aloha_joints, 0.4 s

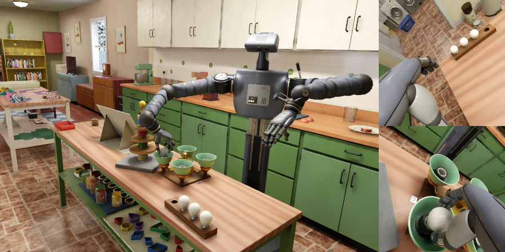R joints 65 65 -81 74 -69 99 47, 417 -438 138, 0 0 -100, -77 64 0, 43, tips 11 17 124, 24 75 126, 7 76 126, -10 42 56, -22 42 51. L joints 107 47 -107 104 83 -48 28, 573 141 317, 0 0 -100, -83 56 0, 96, tips 15 22 117, 21 -116 118, 4 -117 119, -12 -117 116, -28 -112 97. Torso joints 747. Base. Camera 1722 190 663, -91 -34 -26, -36 93 3
[1.860, 0.819, -1.873, 1.817, 1.449, -0.846, 0.491, 1.00, 0.015, 0.022, 0.117, 0.021, -0.116, 0.118, 0.004, -0.117, 0.119, -0.012, -0.117, 0.116, -0.028, -0.112, 0.097, 1.127, 1.142, -1.412, 1.294, -1.211, 1.730, 0.813, 0.45, 0.011, 0.017, 0.124, 0.024, 0.075, 0.126, 0.007, 0.076, 0.126, -0.010, 0.042, 0.056, -0.022, 0.042, 0.051, 0.747, 0.000, 0.000, 0.000]

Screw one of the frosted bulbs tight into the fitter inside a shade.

[1.861, 0.818, -1.873, 1.819, 1.447, -0.847, 0.495, 1.00, 0.016, 0.022, 0.117, 0.021, -0.116, 0.118, 0.004, -0.117, 0.119, -0.012, -0.117, 0.116, -0.028, -0.113, 0.095, 1.160, 1.090, -1.442, 1.326, -1.357, 1.845, 0.565, 0.57, 0.013, 0.012, 0.124, 0.024, 0.082, 0.125, 0.007, 0.081, 0.125, -0.010, 0.041, 0.061, -0.022, 0.040, 0.054, 0.747, 0.000, 0.000, 0.000]
